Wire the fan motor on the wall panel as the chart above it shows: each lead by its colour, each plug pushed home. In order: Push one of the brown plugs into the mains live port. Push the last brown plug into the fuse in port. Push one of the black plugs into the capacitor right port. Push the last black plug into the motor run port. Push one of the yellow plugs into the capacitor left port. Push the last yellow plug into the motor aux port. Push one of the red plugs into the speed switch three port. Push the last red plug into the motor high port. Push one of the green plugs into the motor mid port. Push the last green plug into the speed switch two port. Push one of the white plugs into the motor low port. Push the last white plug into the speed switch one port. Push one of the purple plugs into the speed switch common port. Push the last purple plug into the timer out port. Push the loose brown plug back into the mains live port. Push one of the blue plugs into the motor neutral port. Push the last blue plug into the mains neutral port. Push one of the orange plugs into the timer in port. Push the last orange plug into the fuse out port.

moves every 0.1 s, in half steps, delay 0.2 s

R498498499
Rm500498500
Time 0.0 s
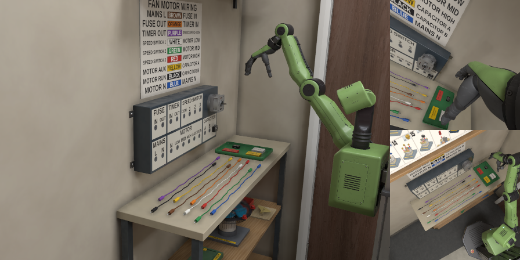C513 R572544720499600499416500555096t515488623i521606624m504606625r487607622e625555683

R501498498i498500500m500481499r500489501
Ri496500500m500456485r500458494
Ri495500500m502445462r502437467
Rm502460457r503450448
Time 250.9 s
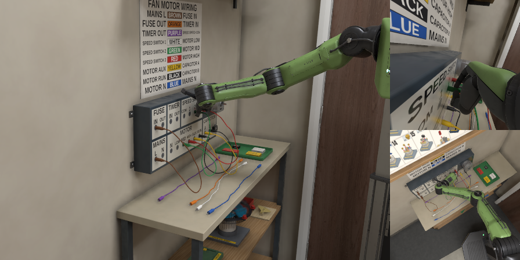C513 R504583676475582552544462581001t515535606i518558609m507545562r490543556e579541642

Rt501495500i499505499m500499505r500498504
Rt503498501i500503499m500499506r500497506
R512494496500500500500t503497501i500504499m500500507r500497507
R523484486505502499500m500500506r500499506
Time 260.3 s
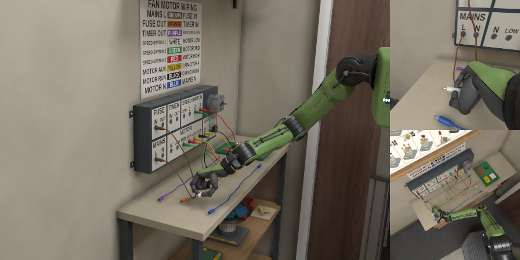C513 R505640587469586460415494553001t518535606i519556608m507545564r490542557e600587637

R507508492
hold
hold
R520498486498510496500
R534486478495522490500
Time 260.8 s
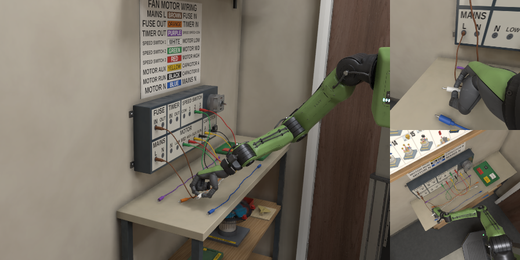C513 R505641586469586460415494553001t518535606i519556608m507545564r490542557e600588637

R548472471492536486500
R555460470490546485500t500505498
R547440488491554488500i501495497r500501499
R533426515494562494500t501506497m500500499
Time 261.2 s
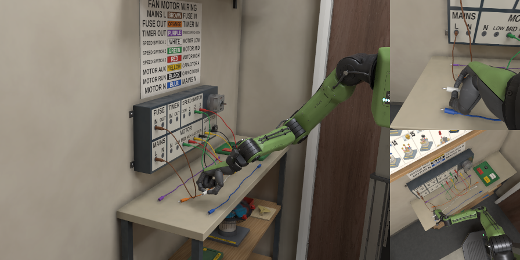C513 R512635583468587461427503568001t518535606i519556608m507545564r490542557e601589635

R524426549500566500500t501507497i500494497
R521436578507568504500t502508496i501493496
R506454595512566507500t501509496i501492496
R485472603515566509500r500500499
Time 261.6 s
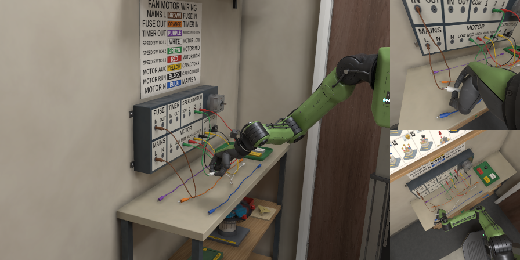C513 R518617595454586480470506595000t517535606i519556608m507545563r490543556e595586635

R462492606513564510500
R446506605511562509500
R440508599508564502500
R443506592502562497500
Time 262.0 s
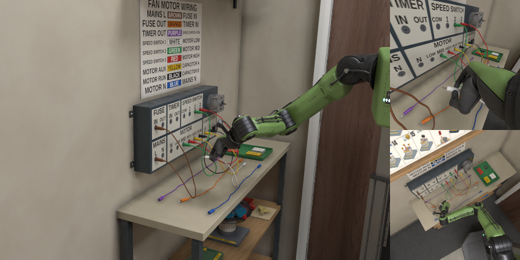C513 R511614619446583511516498599000t517535606i519556608m507545563r490543556e588580636

R444502566497544493500
R445496544493524491500
R451496531491510495500
R461498523493500500500
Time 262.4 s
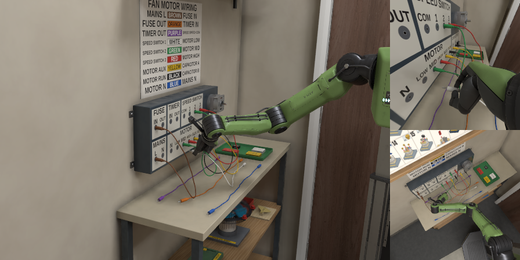C513 R499615635456586526547498588000t517535606i519556608m507545563r490543555e577576626

R478498513
R494498506t501508496i501493496
Rt501507497i501494497
Rt501504498i501496498
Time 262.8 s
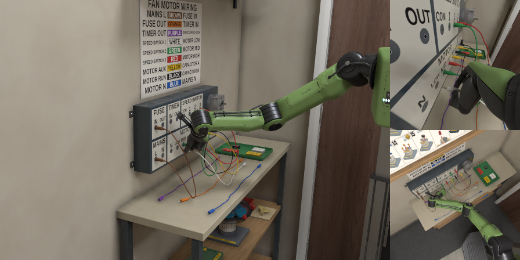C513 R493614638457587523547500588000t517535606i519556608m507545563r490543555e574573624

Rr500500501
Rm500500501
R503498499
R502496501
R501494503
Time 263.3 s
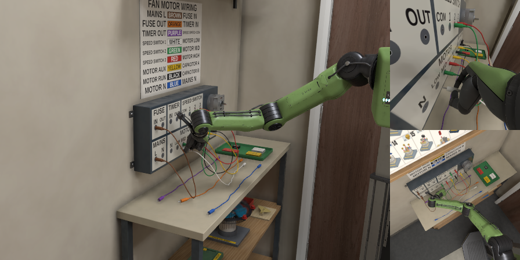C513 R493614638456587523547501588001t518535606i519556608m507545563r490543556e574573624

hold
hold
hold
R501500498498500496500
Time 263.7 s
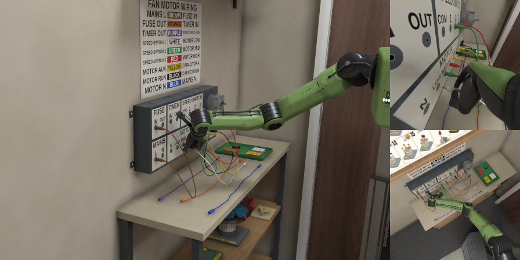C513 R493614639456587523547500588001t518535606i519556608m507545564r490543556e574572624

R500498500496500491500
R496498502497500493500
R492500505498500499500
R494500506497500501500
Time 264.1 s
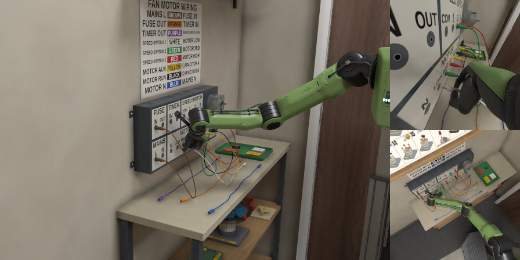C513 R492613639460589521547500588001t518535606i519556608m507545564r490543556e572571623

R495498504
R493498503498500503500
R493500503498500503500
R498500503t501505498
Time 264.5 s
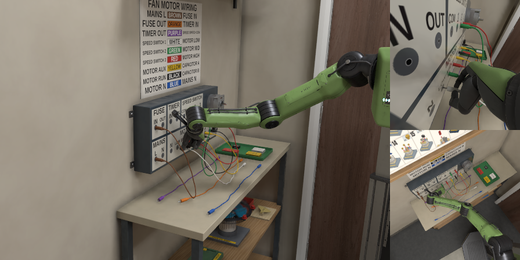C513 R490614640460589520547502588001t518535606i519556608m507545564r490543556e571570622

R501500503t501506497i501495497
Rt501507497i501494497m500500499
Ri501493496
Rt503510495i502490495
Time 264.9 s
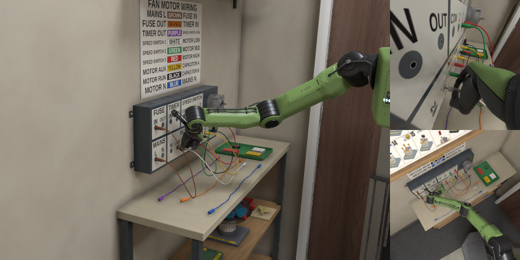C513 R489614640459589519547503588000t517535606i519556608m507545564r490543556e570570621

R503498499t503516491i503485490m500500501
R501498498t504520488i504481487
R500498496497500501500t504520487i503481486m499500500
R499500497t504520487i504480486m500500499
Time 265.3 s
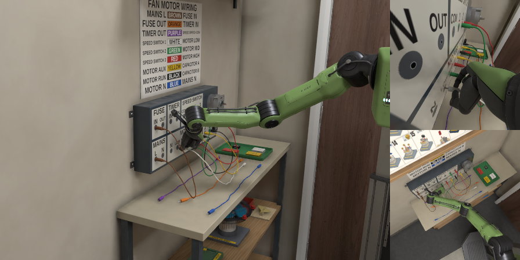C513 R489613640459589519547503588000t516536606i519556609m507545564r490543556e570570621

R496500502497500501500r500500499
R490498505496500502500t504520488
R486498508496500502500
R484498511495498504500
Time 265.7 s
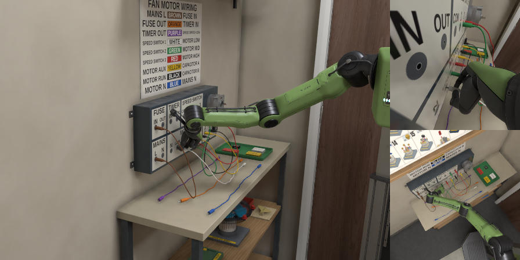C513 R487614640459589517548505588000t516537605i518556609m507545563r490543556e569569620

R484500511
R488502509496500502500
hold
R493500508499498502500
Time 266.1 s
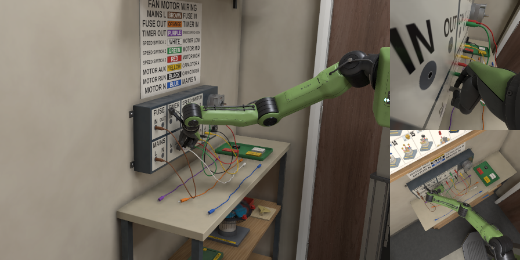C513 R486613641457589515547508588000t514537605i518557609m507545563r490543555e568567619

R497502505502498501500
R501502503
hold
hold
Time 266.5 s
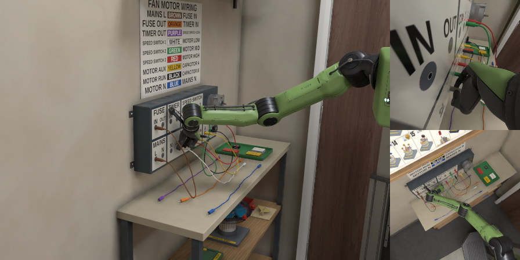C513 R486613641457589516547508588000t514537605i518557609m507545563r490543555e568568619

R504500500501500498500
R508500498t504515492i503484489
Rt501505498i501494497
R507500500t499499500i499501500
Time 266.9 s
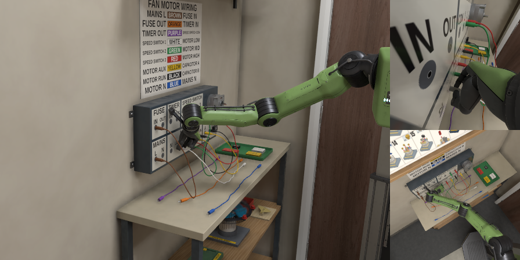C513 R486613641458589516548507588000t515537605i518557609m507545563r490543555e568568619

Rt499498500i499502500
Rt499497500i499504500
Rt500496500i500504500
Rt501494501i499506499m500499505r500498504
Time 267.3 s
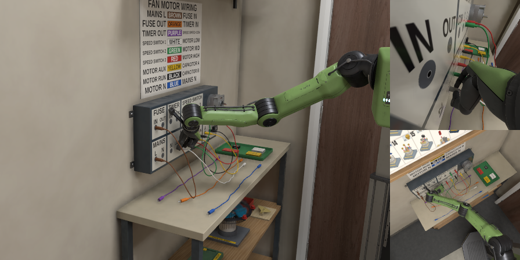C513 R486613641458589516548507588002t515535605i518558609m507545563r490543555e568568620

Rt502497501i500503499m500498507r500499505
Rt502499501m500498507r500500506
Rt502501500m500500506r500499506
R511498497502500501500t501498500i500502499
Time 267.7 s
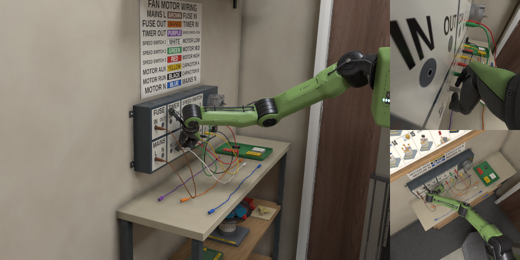C513 R486614641458589516548506588008t516530606i518564608m507543569r490542560e568568620

R524486491504502498500m500501503r500499503
R537474485508504495500
R546470481511504497500r500500501
R549478476514500504500
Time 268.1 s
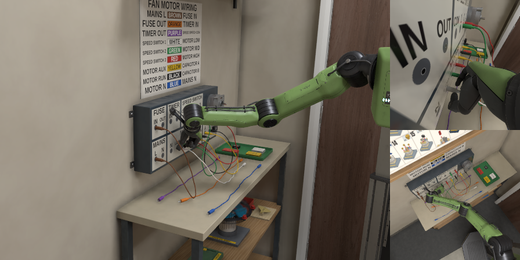C513 R488612640459589519549504587011t517529606i518565607m507543574r490541565e569569620

R551490470518484509500
R557504467520468510500
R572520462522452506500
R589530460522444499500
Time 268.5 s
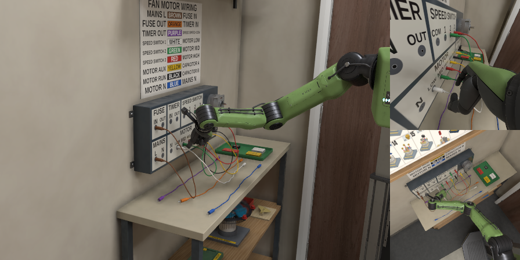C513 R498608635454585526542495590011t517528606i518566607m507544574r490541566e575573627

R607540473519454492500
R615546492516468489500
R610560510511484486500
R600570523507498485500
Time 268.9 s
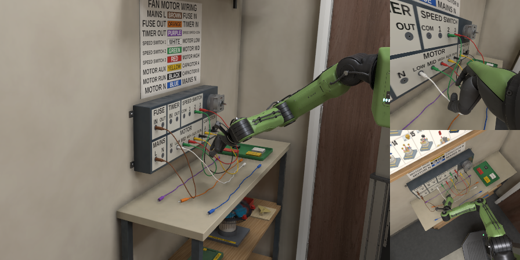C513 R519614629447582520509482598011t517528606i518566607m507544574r490541566e590574645

R595578536506506483500
R588578548508508479500
R577576562512510479500
R566570577515510479500
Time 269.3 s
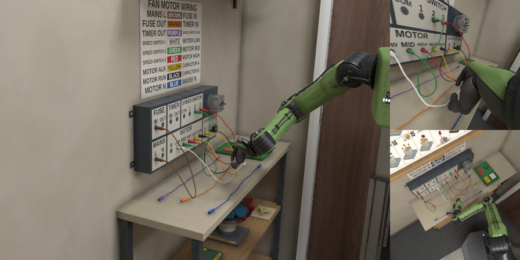C513 R540627637456587524504475597011t517528606i518566607m507544574r490541566e602573654

R559558589521510477500
R555538598526510476500
R554514605532506475500
R552494608536502471500
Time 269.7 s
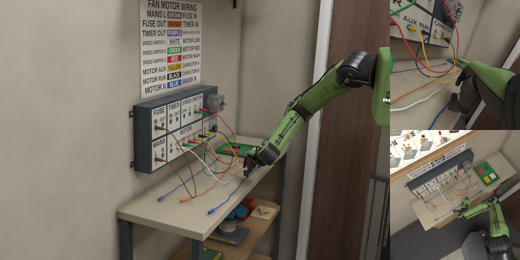C513 R555640656473588538506462592011t517528606i518566607m507544574r490541566e611573659

R545488608535494461500
R534490607532486451500
R523494598525478443500
R513498587518474439500
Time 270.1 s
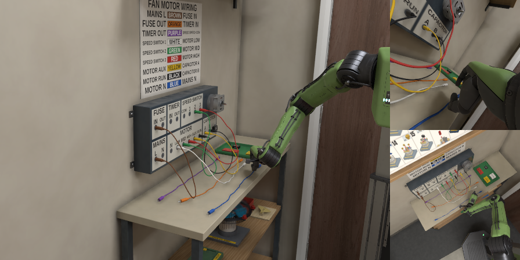C513 R566639681493580559492440580011t517528606i518566607m507544574r490541566e614567664

R505502578512472437500
R498504566508470437500
R484506546506470436500
R472506527505470438500
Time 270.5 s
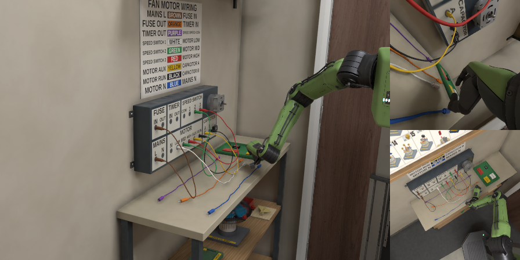C513 R569639700515570570450445567011t517528606i518566607m507544574r490541566e613558668

R460500509507468439500
R460496497506468443500
R470510491499478462500
R485526491490488482500
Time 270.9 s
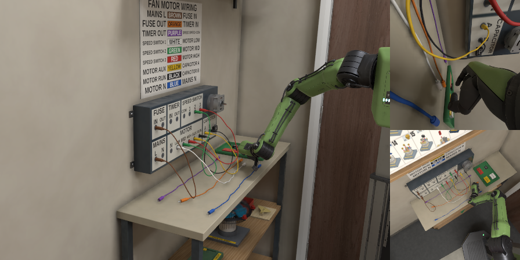C513 R561640706529555579414478547011t517528606i518566607m507544574r490541566e609555668

R497520493
R501504498
hold
R504496498500500500500
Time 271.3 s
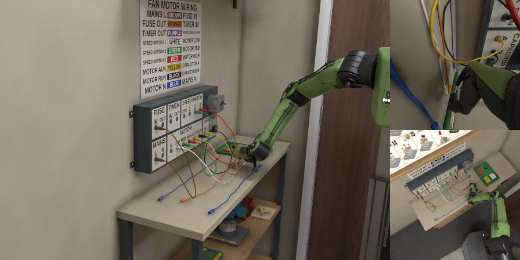C513 R559644705529556578410487543011t517528606i518566607m507544574r490541566e609557667

R502500497
R503512499496502500500
R504526500492504498500
R504530498492504498500
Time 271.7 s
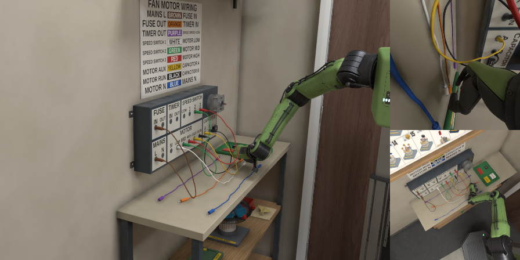C513 R559645705529556577411488543011t517528606i518566607m507544574r490541566e609557667

R502526497492504498500
R501516498
Rt501504500i500496500
Rt503504501
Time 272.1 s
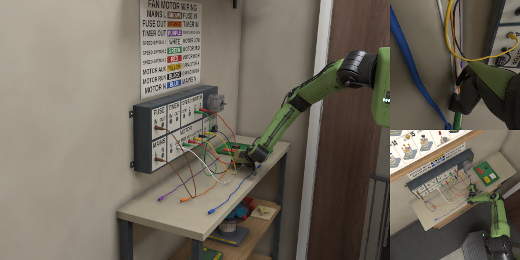C513 R560651705533560573412492546011t515529605i518566607m507544574r490541566e611563665

hold
R503502499i501495500
hold
Ri501495500
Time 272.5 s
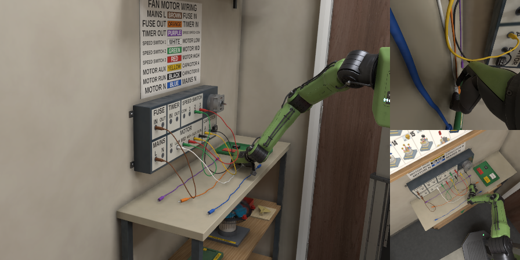C513 R559651705533560573412492546008t515532606i517565608m507544574r490541566e611563665

Rt503497500i501494499
hold
hold
Rt502500500i500498499
Rt503504500i501495498m500500498r500500499
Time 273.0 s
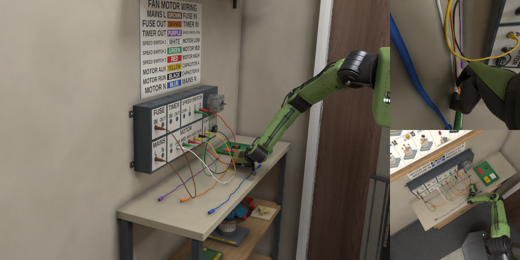C513 R559651705533560573412491546008t515531605i518563608m507544574r490541566e611563665

Rt503507498i502492496m500500497r500500497
R504498498t503507498i502491496m500500497
R501480498504498500500t503506498i501493497m500500497r500500497
R503458499511496502500t502505499m500500497r500500497
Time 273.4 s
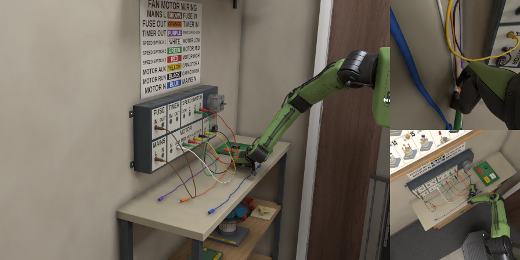C513 R560651705533560573412492546002t516535604i519560606m507544572r490541564e611563665

R512444507518494497500t501504499i500496499m500500497
R528440515524492484500t500502499i500497500m500500497r500500497
R537436520533488468500t500501499i500498500m500500497
R540432519537488457500i500497499m500500497r500501498
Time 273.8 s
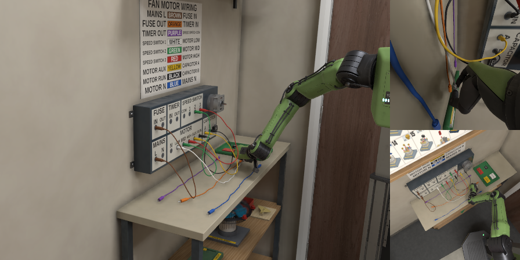C513 R561643706531552580410489542000t518536605i518558606m507544568r490541560e610557667

R535432504540488449500t500503499m500500497r500501498
R531430488539488447500t501504499i501496499m500501498
R526432472537488445500t501505498i501495498r500501498
R523434458534488443500t501506497m500501499
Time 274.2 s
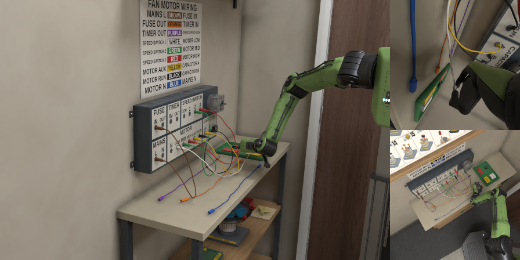C513 R570626709533513593406513531001t518535605i519558607m507544564r490542557e607548670

R507438439531484441500i501494497r500501499
R488442423528482442500
R469448409523480446500t500508497i501492497
R455456400517480452500
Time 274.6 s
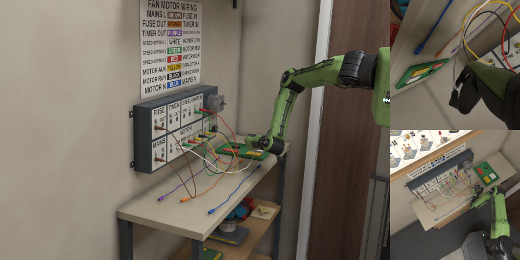C513 R570612697519480596415545527001t518535605i519557607m507545563r490543556e602544669

R445462402510480460500t501509496
R438464405507478465500
R433466406504478470500
R429466408501478475500
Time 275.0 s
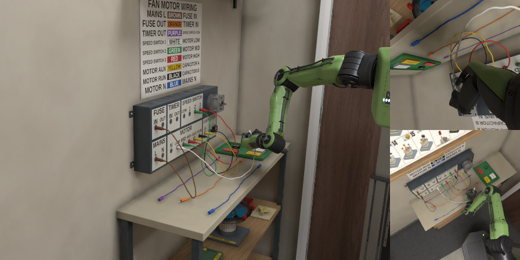C513 R558603676495469595429568519001t517535606i518557608m507545563r490543556e595543665

R427464412501478479500
R428462417501480479500
R440466429500482484500
R454474444499484490500
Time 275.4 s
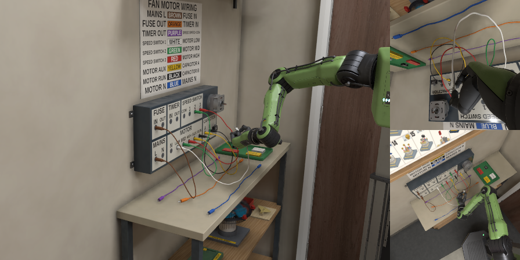C513 R543596660478471593438578510001t518535606i518557608m507545563r490543556e590544662

R475486468499490495500
hold
Rt501507496i502493496
Rt501505498i501496498
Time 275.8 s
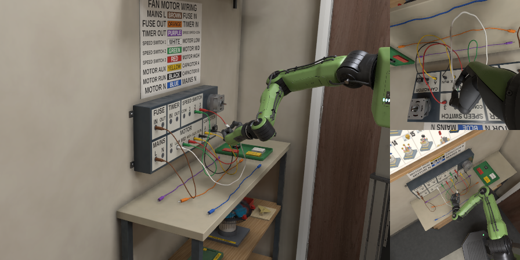C513 R534591651468474591444583504001t518535606i518557608m507545563r490543556e588546660

Rt500504498
R500502496i500497498m500500501r500500501
R497504489499500497500
R489506475495502490500
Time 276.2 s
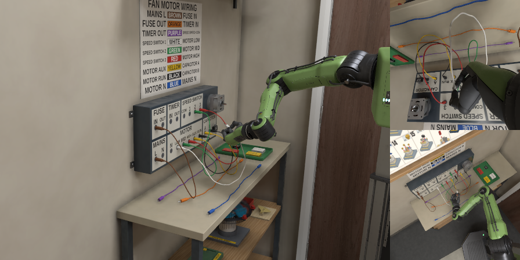C513 R534591651468474591444582504001t518535606i519557608m507545563r490543556e588546660

R477506453489504484500
R462504428483502478500t501504498i501496498
R452500413480498474500
R455492412482490480500t501505498i501495498
